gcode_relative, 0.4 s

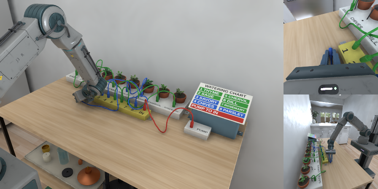R 622 161 15, 20 74 -64, 97 -26 1, 12. Base. Camera -76 -588 625, 75 42 -51, 51 -86 4

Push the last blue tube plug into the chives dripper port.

G91 G1 X-1.7 Y1.0 Z0.8 A0.0 B0.0 C0.0 S0.2
